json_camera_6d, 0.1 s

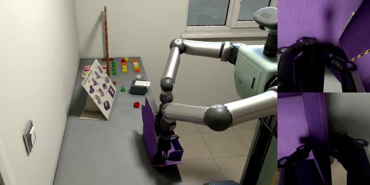R 128 234 1527, -12 88 46, -17 -47 87, 32, tips 0 -32 145, 23 17 145, 0 18 146, -23 18 146. L 114 350 1343, -12 86 50, 47 50 -73, 0, tips 0 -1 141, 23 -24 145, 0 -16 146, -23 -20 146. Base. Camera 981, 1 -87 -49
{"right": {"position": [0.128, 0.234, 1.527], "rotation": [-0.978, -0.022, -0.208, -0.174, -0.469, 0.866], "gripper": 0.032, "thumb": [0.000, -0.032, 0.145], "index": [0.023, 0.017, 0.145], "middle": [0.000, 0.018, 0.146], "ring": [-0.023, 0.018, 0.146]}, "left": {"position": [0.114, 0.350, 1.343], "rotation": [0.875, -0.143, 0.462, 0.467, 0.497, -0.731], "gripper": 0.000, "thumb": [0.000, -0.001, 0.141], "index": [0.023, -0.024, 0.145], "middle": [0.000, -0.016, 0.146], "ring": [-0.023, -0.020, 0.146]}, "base": [0.000, 0.000, 0.000]}

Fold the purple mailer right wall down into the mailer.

{"right": {"position": [0.125, 0.228, 1.534], "rotation": [-0.979, -0.023, -0.203, -0.168, -0.476, 0.863], "gripper": 0.018, "thumb": [0.000, -0.016, 0.141], "index": [0.023, 0.016, 0.144], "middle": [0.000, 0.017, 0.145], "ring": [-0.023, 0.017, 0.145]}, "left": {"position": [0.118, 0.365, 1.347], "rotation": [0.881, -0.135, 0.454, 0.460, 0.470, -0.753], "gripper": 0.000, "thumb": [0.000, -0.009, 0.136], "index": [0.023, -0.020, 0.147], "middle": [0.000, 0.001, 0.140], "ring": [-0.023, -0.019, 0.146]}, "base": [0.000, 0.000, 0.000]}
